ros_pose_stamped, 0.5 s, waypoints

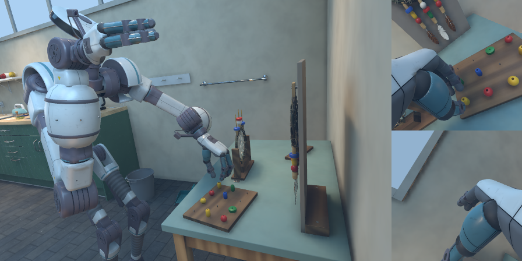R 740 -226 596, 73 68 3, 68 -73 -9, 119, tips 21 -14 152, 30 130 154, 6 130 155. L 679 91 75, 0 0 -100, -100 -8 0, 22, tips 21 -37 154, 33 -78 155, 9 -79 155. Base. Camera 1161 -660 501, -58 77 -25, 81 57 -13
right_pose: {position: {x: 0.7395, y: -0.2258, z: 0.5957}, orientation: {x: -0.658, y: -0.228, z: -0.655, w: 0.293}}
right_gripper: {position: 0.1190}
right_thumb: {thumb_x: 0.0213, thumb_y: -0.0136, thumb_z: 0.1519}
right_index: {index_x: 0.0300, index_y: 0.1296, index_z: 0.1536}
right_middle: {middle_x: 0.0057, middle_y: 0.1303, middle_z: 0.1545}
left_pose: {position: {x: 0.6795, y: 0.0912, z: 0.0745}, orientation: {x: 0.733, y: -0.680, z: -0.001, w: 0.001}}
left_gripper: {position: 0.0216}
left_thumb: {thumb_x: 0.0214, thumb_y: -0.0368, thumb_z: 0.1537}
left_index: {index_x: 0.0332, index_y: -0.0782, index_z: 0.1550}
left_middle: {middle_x: 0.0086, middle_y: -0.0794, middle_z: 0.1546}
base: {forward: 0.0000, left: 0.0000, turn_left: 0.000}

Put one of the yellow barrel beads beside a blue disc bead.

right_pose: {position: {x: 0.7394, y: -0.2258, z: 0.5958}, orientation: {x: -0.658, y: -0.228, z: -0.655, w: 0.293}}
right_thumb: {thumb_x: 0.0212, thumb_y: -0.0135, thumb_z: 0.1519}
right_index: {index_x: 0.0300, index_y: 0.1295, index_z: 0.1536}
right_middle: {middle_x: 0.0057, middle_y: 0.1302, middle_z: 0.1545}
left_pose: {position: {x: 0.6809, y: 0.0873, z: 0.0379}, orientation: {x: 0.733, y: -0.680, z: 0.000, w: 0.001}}
left_gripper: {position: 0.0213}
left_thumb: {thumb_x: 0.0213, thumb_y: -0.0374, thumb_z: 0.1532}
left_index: {index_x: 0.0332, index_y: -0.0780, index_z: 0.1545}
left_middle: {middle_x: 0.0086, middle_y: -0.0790, middle_z: 0.1546}
base: {forward: -0.0001, left: 0.0000, turn_left: 0.000}
